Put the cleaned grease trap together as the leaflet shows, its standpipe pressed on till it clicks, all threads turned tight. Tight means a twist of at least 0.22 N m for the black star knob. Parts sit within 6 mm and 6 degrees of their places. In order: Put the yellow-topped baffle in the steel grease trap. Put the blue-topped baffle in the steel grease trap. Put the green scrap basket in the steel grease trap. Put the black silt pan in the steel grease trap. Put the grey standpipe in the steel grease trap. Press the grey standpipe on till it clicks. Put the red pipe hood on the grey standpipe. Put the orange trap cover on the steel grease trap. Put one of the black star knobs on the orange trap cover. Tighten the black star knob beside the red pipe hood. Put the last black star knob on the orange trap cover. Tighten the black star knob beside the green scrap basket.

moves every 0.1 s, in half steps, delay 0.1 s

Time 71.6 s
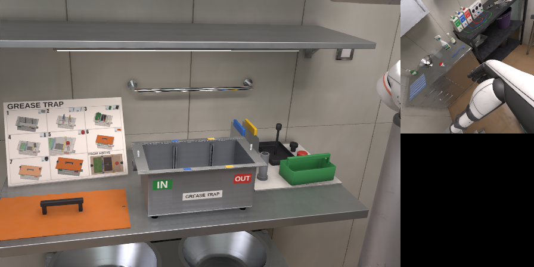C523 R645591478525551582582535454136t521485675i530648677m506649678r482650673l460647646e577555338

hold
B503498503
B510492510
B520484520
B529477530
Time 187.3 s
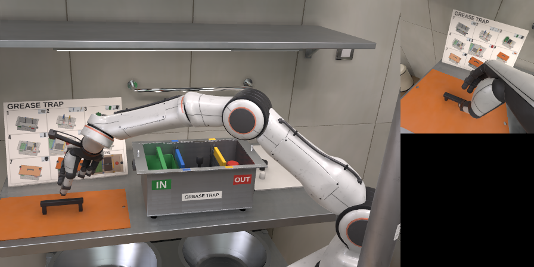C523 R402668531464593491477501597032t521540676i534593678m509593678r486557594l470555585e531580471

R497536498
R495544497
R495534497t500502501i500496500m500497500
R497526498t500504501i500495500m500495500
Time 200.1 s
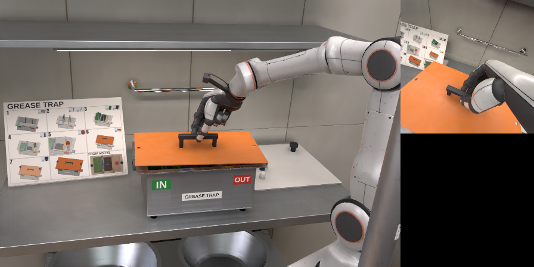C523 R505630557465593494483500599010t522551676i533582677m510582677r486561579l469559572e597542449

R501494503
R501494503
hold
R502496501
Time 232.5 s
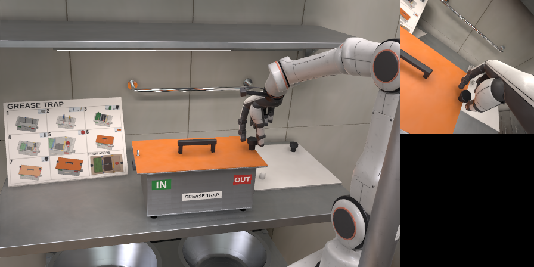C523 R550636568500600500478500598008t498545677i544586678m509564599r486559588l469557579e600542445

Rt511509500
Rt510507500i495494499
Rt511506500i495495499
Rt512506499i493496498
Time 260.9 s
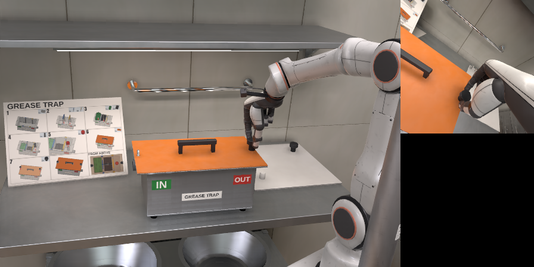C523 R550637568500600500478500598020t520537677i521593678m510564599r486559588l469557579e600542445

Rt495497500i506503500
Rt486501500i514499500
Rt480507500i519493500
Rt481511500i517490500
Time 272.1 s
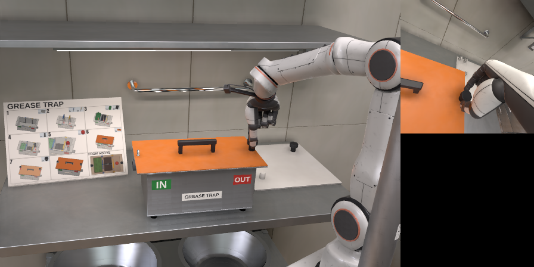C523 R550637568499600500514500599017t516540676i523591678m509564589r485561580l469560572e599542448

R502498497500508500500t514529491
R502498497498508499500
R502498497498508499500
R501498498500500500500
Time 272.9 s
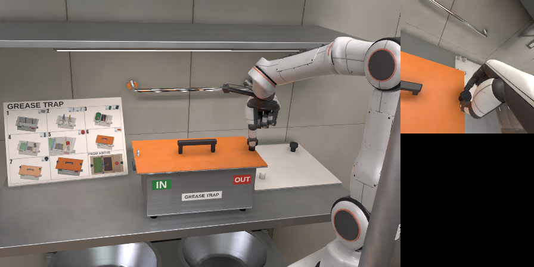C523 R550637568500600500517500599017t517539676i523591678m509564589r485561580l469560572e598542448

Rt514526492i503477492
Rt507512497i501489497
Rt500499500i500501500
hold
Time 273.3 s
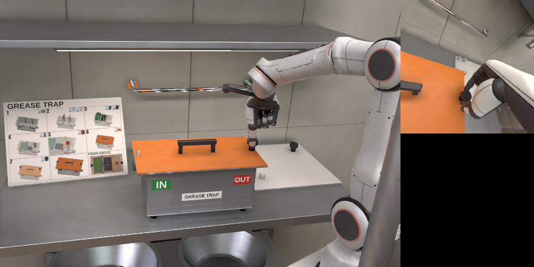C523 R550637568500600500517500599017t518539676i523591678m509564589r485561580l469560572e598542448

Rt500498500i500501500
Rt500498500i500501500
Rt500496500i500503500
Ri500503500
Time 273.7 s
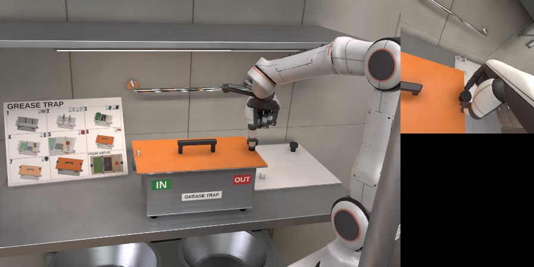C523 R550637568500600500518500598022t517536676i523594678m509564589r485561580l469560572e598542448

Rt500498500
Rt502499500i499502500m500498507r501499502l500498505
Rt503500500m500497510r501497509l500498504
Rt503500501m500498512r501498506l500497508
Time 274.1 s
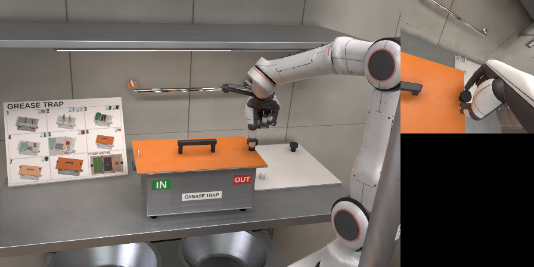C523 R550637568500600500518500598025t518534676i522597678m509563592r486560581l469558575e598542448

Rt502500501m500500505l500500505
Ri500501500m500500503r500498505l500501504
Rt501500500m499500503l501500502
Rl501500502
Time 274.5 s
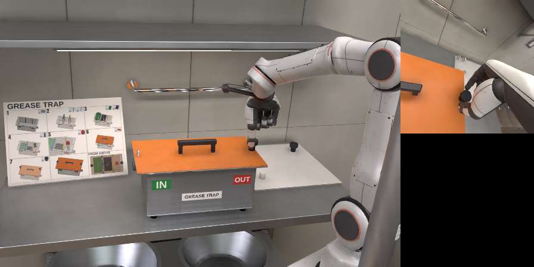C523 R550637568500600500518500598025t520534677i522599678m509561601r487557589l468558581e598542448

R501490498m500500503r499500503
R503478499t500499500i499501500m500501503l501499502
R503456502t500496500i499504500r500501502
R507440507r500501501
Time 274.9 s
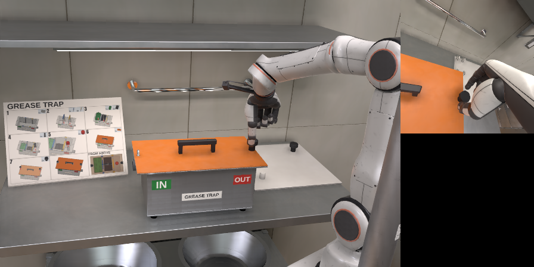C523 R550634568500600500518500598026t521534677i522600678m509561605r486556593l469557583e599542448

R529452532502500501500i500502500l500499501
R559488563503502499500
R577520583503504499500
R580538589504502501500
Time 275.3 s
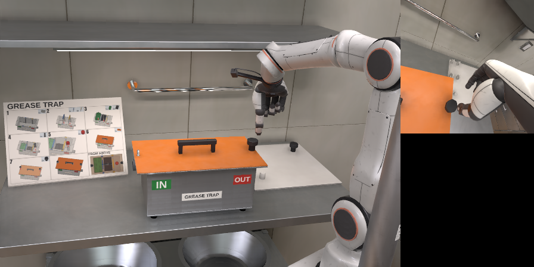C523 R560628580499600501519499598031t521530677i521603678m509562605r486557594l469555584e597542452

R578548588507502500500
R580554589510504499500
R578554588510504499500
R575554589510504499500
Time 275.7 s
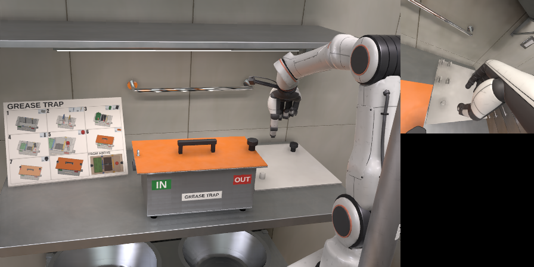C523 R575638597499600504520496598031t521530677i522603678m509562606r486557594l469555584e595543462

R572550591510504499500
R569548594509504501500
R566542599507504500500
R564538605504506498500
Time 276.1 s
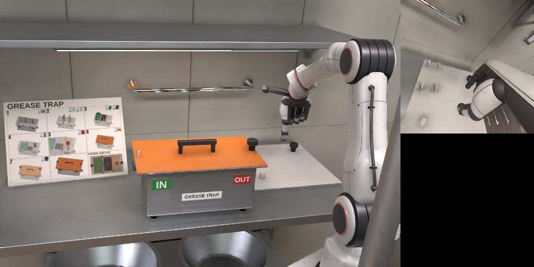C523 R589648617498600508523493597031t521530677i522603678m509562606r486557594l469555584e596548480

R559532609501506498500
R555528612498504499500
R549522603498504499500
R541516590498504499500
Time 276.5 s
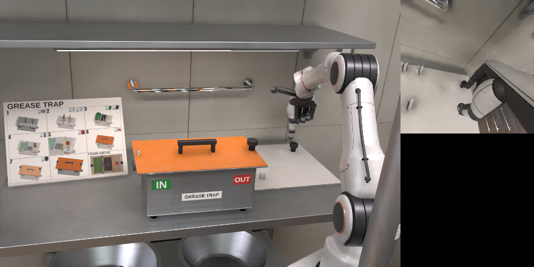C523 R602655640499600505525496597031t521530677i522603678m509562606r486557594l469555584e599561501

R535512581498504499500
R530514570498502499500
R524520562498502499500
R521520555
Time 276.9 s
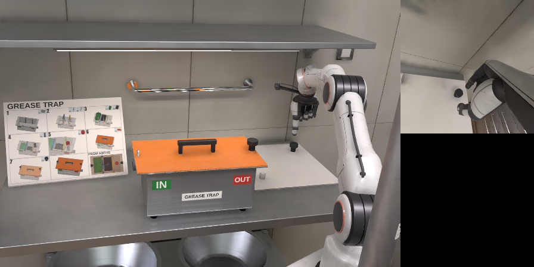C523 R609659657499600501527500596031t521530677i522603678m509562606r486557594l469555584e601579519

R517528543501502498500
R511538527498502499500
R504534512
hold
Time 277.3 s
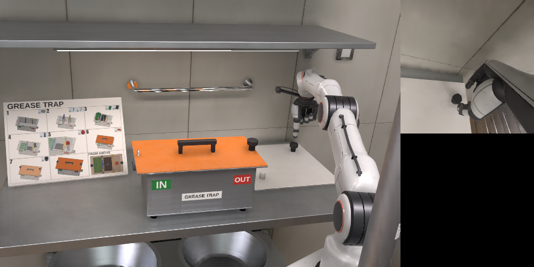C523 R612667665499600498528502596031t521530677i522603678m509562606r486557594l469555584e603596529

R500498500
hold
hold
R498510496
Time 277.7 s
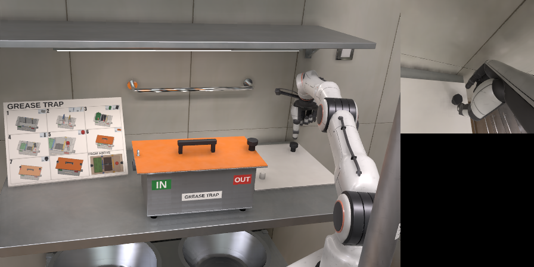C523 R613667666499600499528501596031t521530677i522603678m509562606r486557594l469555584e603598529

R498528496
R499538497
R499540497t501502500i500499500
R499532497503500499500
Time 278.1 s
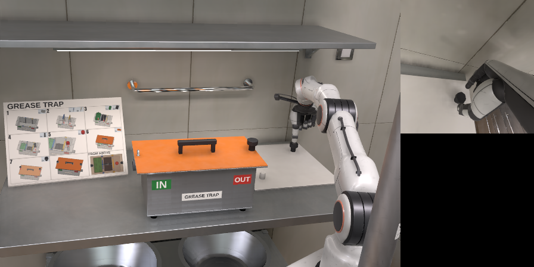C523 R613675666499600499528501596031t521530677i522603678m509562606r486557594l469555584e603599530

R499526497t501506499i500495499m500500499r500500499l501500499
R498518499t500503500i500497500m500499500r500501500l501500500
R499514497m500500499r500500499
R499508497t500504499i500495499m500500498r500500498l500500498
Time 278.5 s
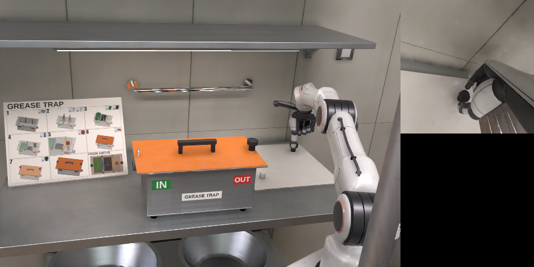C523 R612680666500600500528500596025t522535676i522600678m509561605r486557594l470555584e603599530

R499504497t500503500i500496500m500501501r500500501l500500501
Rt500503500i500496500r500500501l500500501
Rt499502501i499498501
Rt500503500i500496500
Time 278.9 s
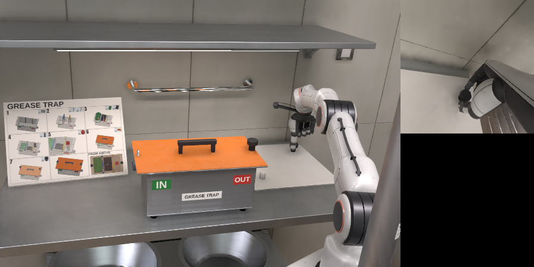C523 R612681666500600500528500596020t522538676i522596678m509562606r486557594l470555585e603600530

Rt500504500i500495500
Rt500501500i500498500
Rt500505499i500495499m500500499r500500499l500500499
Rt501510497i501490497m500499495r500500496l501500496
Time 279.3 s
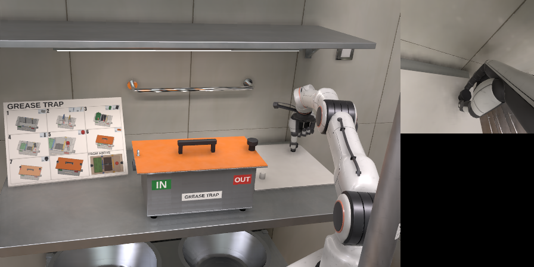C523 R612681666500600500528500596018t521539677i522595679m509562606r486557594l470555585e603600530

Rt501513497i501487497l501501496
Rm500500495r500500496l501501496
Rm500500495r500500496l501501496
Ri502488497r500500496
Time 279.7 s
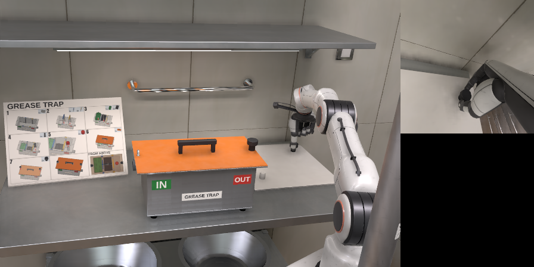C523 R612681666500600500528500596016t521540676i521593678m509562600r486557589l470556580e603600530

Rm500500496r500501496l501501497
Rm500500496r500501496l500501497
R499494494
Rm500500496r499501496l500501497
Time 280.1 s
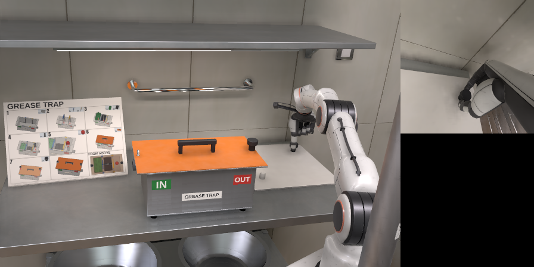C523 R612681666500600500528500596016t521540676i522593678m509562594r486558584l470558576e603599530

Rm500501496l500501497
hold
Rm500502498r500502498l500501498
R499492497
